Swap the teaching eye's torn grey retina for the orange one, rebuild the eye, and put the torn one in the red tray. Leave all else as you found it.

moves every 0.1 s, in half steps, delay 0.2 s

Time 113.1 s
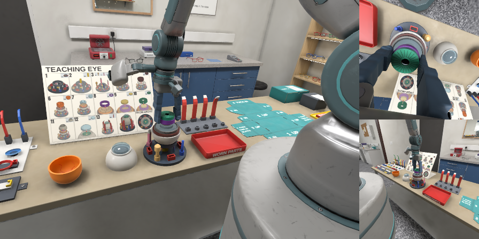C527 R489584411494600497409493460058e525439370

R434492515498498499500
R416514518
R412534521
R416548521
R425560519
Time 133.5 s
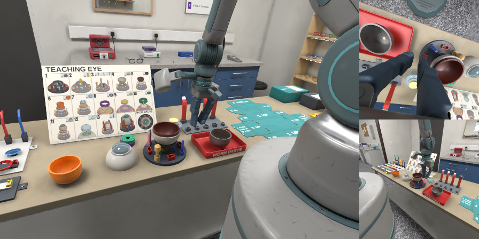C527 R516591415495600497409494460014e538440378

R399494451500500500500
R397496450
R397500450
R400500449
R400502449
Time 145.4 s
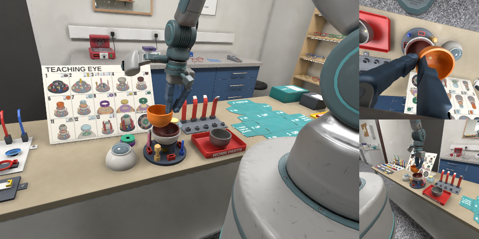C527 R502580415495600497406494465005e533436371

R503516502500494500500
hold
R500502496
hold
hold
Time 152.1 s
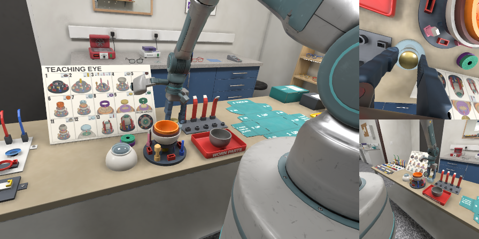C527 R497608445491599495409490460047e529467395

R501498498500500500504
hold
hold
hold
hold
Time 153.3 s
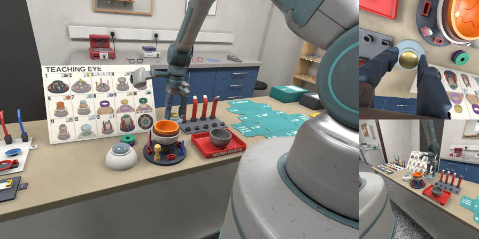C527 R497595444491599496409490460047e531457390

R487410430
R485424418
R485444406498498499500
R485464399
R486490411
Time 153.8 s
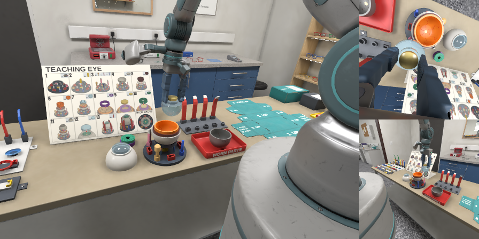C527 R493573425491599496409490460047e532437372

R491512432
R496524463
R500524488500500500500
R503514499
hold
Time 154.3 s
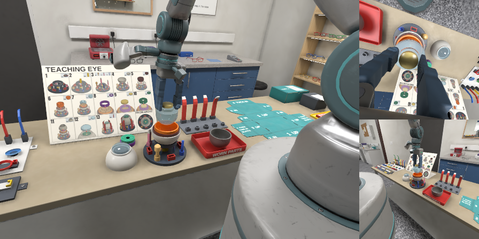C527 R491576411491599495409490460047e529435367

hold
hold
R504506500
R503520502
R503534502
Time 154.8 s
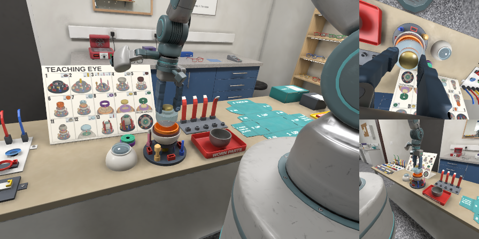C527 R491577411491599495409490459047e529435368

R503538499
R502536497
R502530497
R501524498
R501516498
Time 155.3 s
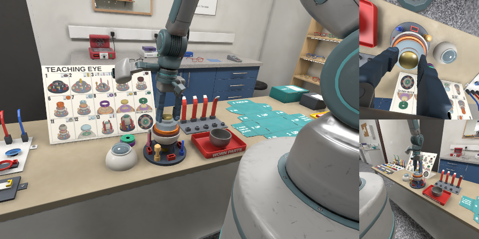C527 R491588411491599495409490460047e526441373

R501508498
R501504498500500500510
hold
R503498499
hold
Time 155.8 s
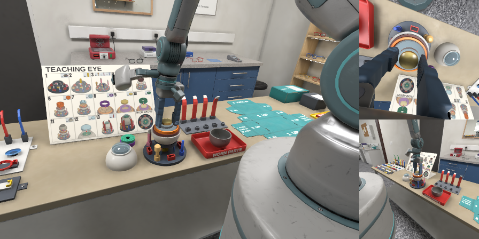C527 R491591411491599495409490459050e524444374

hold
R501498498500500500492
hold
R504498498
R504498498
hold
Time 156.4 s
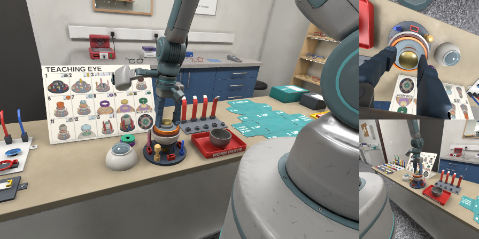C527 R491591411491599495409490459049e524444374

hold
R501482498500500500507
R501464498
R496444500
R487438502
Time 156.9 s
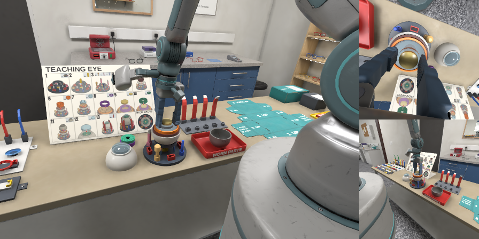C527 R491588411491599495409490460055e526441373

R465454508
R444482514500500500513
R423516518501500498500
R410538520
R408552519
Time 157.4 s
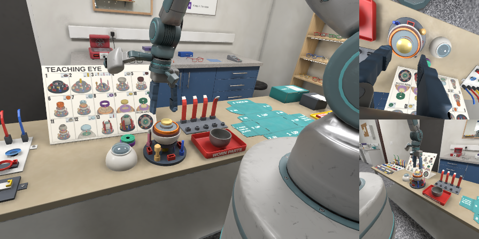C527 R481579414491600496409490460069e522441370

R414560517500500500500
R420568514
R428574514502500501500
R443576511
R460576509503502502500
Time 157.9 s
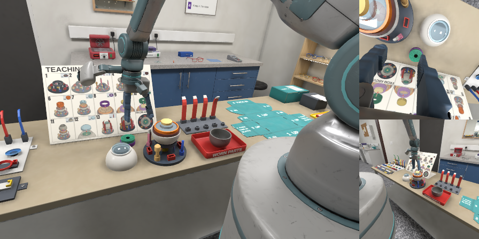C527 R458596419494600495409492460069e506462376

R481558505
R497536501502500501500
R505514499
hold
hold
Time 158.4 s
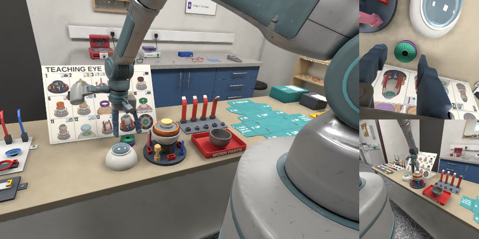C527 R451611421494600496409493460069e500475378

hold
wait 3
R504496500
hold
hold
hold
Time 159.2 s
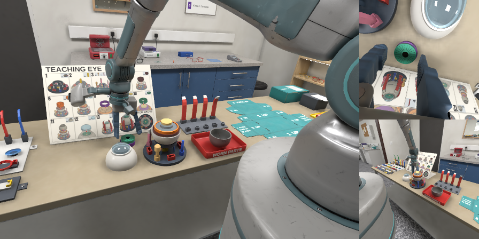C527 R451611421494600496409493460069e501475378

R501508498
R501518498
R502528497
R504530498
R505526499
R504518500
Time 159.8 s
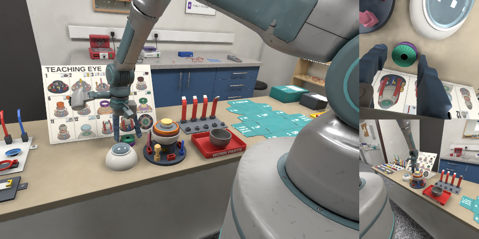C527 R451617420494600496409493460069e499479379

R504510500
R506506501
hold
R503498499
R501496498500500500491
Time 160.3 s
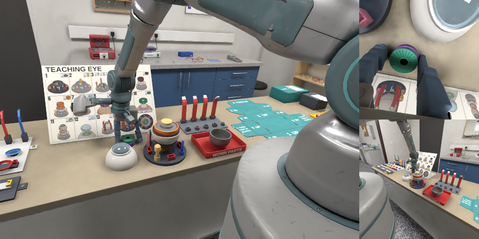C527 R452621421494600496409493460069e499482380

hold
hold
R504498498
R504498498500500500491
hold
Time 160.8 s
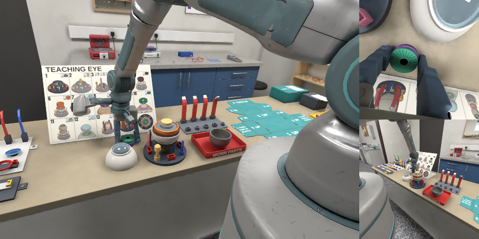C527 R451621421494600496409493460060e499482380

hold
hold
R503496499499500502491
hold
hold
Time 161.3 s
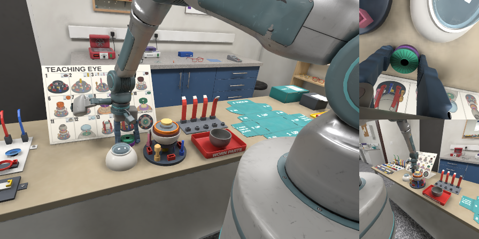C527 R452621421494600496409492460058e499482380

hold
R503484499
R504466500
R510438499
R518416497
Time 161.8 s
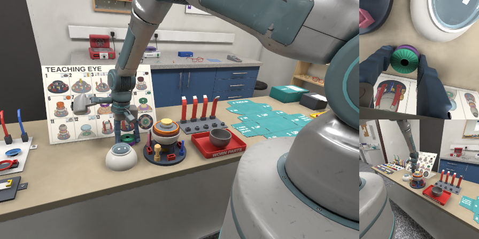C527 R452618421493600496409492460058e500479380

R533404496
R545406494501500498500
R557412489
R569420484
R578430480
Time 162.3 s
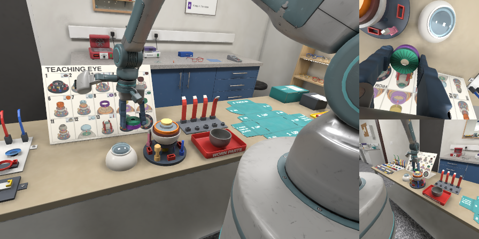C527 R460595419493600497409493460058e509458375

R585440477
R589452473
R590466471
R577486475
R557504482
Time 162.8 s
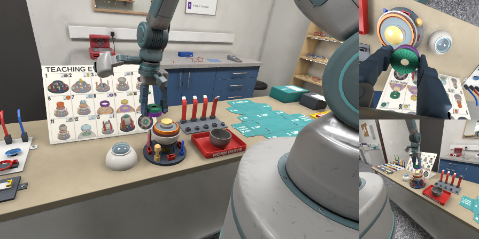C527 R482581413493600497409492460058e523440369

R529516489
R510520494500498500500
R502514497
hold
R504496498
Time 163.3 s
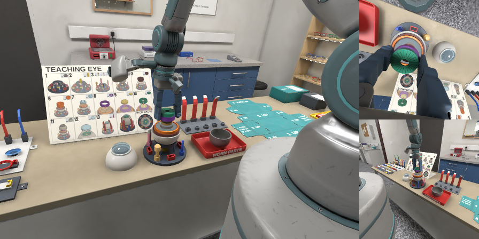C527 R490584411493600497409493459058e525439370

hold
hold
hold
R501504498500502500500
R503510499
R503518499
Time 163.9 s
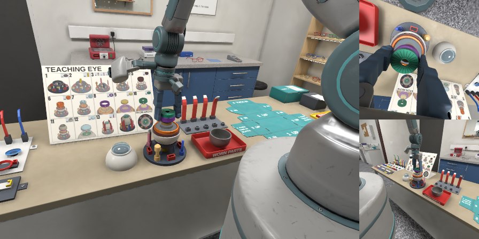C527 R490584410493600497409493459058e525439370

R503524499
R500524500
R500518500
R501510498
R501504498500500500507
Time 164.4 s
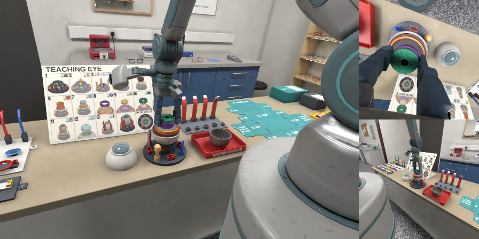C527 R490591411493600497409493460058e523443373

hold
R501500498500500500510
hold
R503498499
hold
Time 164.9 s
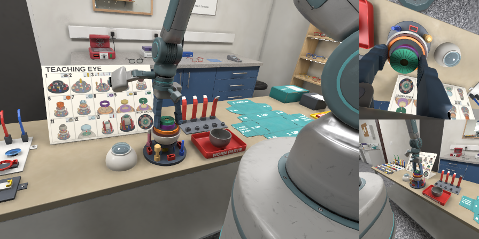C527 R490592411494600496409493460068e523444374

hold
R501498498500500500492
hold
hold
hold
hold
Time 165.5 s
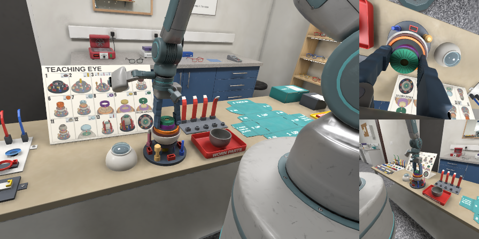C527 R489592411494600496409493460060e523444374

hold
R503482499500500500509
R504466498
R502450497
R496442495
R475446488499500502500
R450458478498500503507
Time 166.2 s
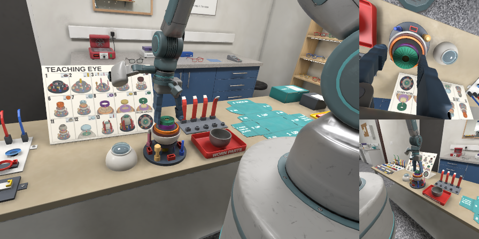C527 R489584410494600497409493460069e525438369

R426480464498500503500
R411500458498500503500
R409522454497500505500
R413536455
R419548456499500506500
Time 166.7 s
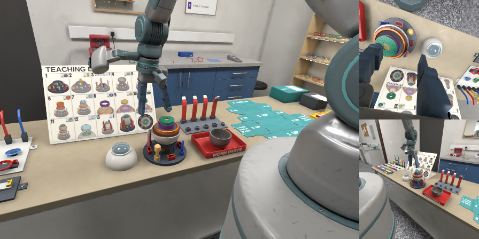C527 R472579403491600495409490460076e517440363

R427556458498500508500
R443564467
R459564474497500505500
R482550487
R501532498500500504500
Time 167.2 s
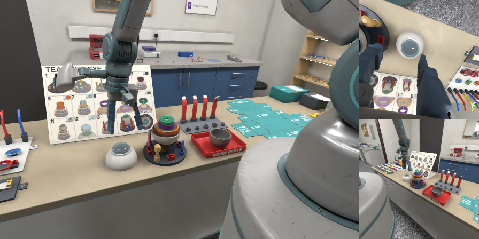C527 R452594393488599493409486460076e503452363

hold
R505502499
hold
hold
R502516501
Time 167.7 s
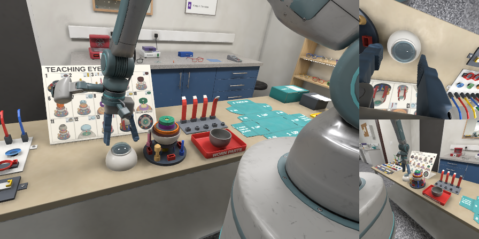C527 R451600392486599493409484461076e501455364

R503532502500498500500
R504538500
R504530500
R504518500
R506508501
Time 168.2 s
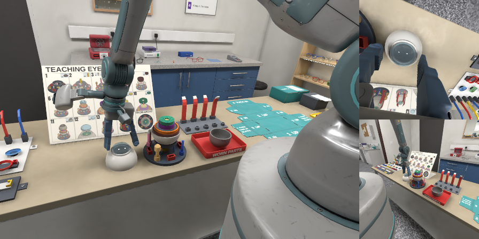C527 R451607392486599493410484460076e499461367

hold
hold
hold
R501498498500500500482
hold
hold
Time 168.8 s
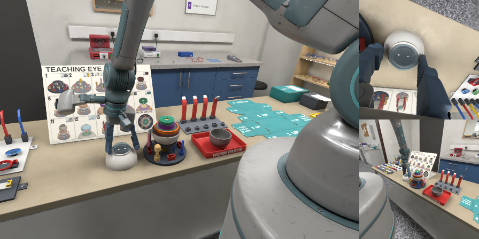C527 R452609393486599493410484460076e499462367

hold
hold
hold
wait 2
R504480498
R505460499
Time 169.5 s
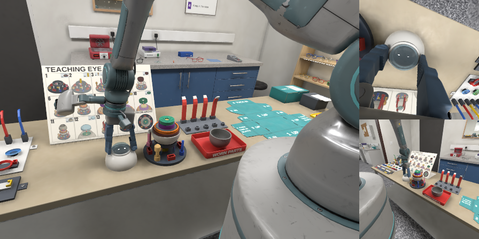C527 R452609393486599493410485460067e498462367

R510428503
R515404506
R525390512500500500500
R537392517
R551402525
